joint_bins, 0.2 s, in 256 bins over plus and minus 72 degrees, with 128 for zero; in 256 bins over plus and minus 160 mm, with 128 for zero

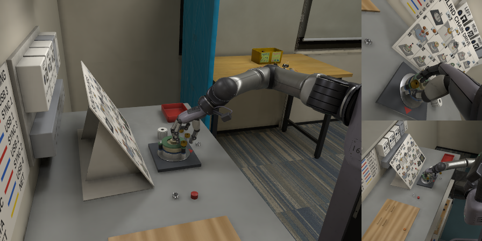R joints 108 111 74 130 -129 -68 55, 389 -408 81, 9 -6 -99, 86 -50 11, 27, tips 12 20 105, 20 59 105, 5 59 105, -9 33 55. Torso joints 661. Base. Camera 872 263 546, -51 -74 -43, -83 56 4

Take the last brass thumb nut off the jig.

128 113 124 126 123 101 166 85 128 128 128 128 128 128 128 128 128 128 128 128 128 128 128 128
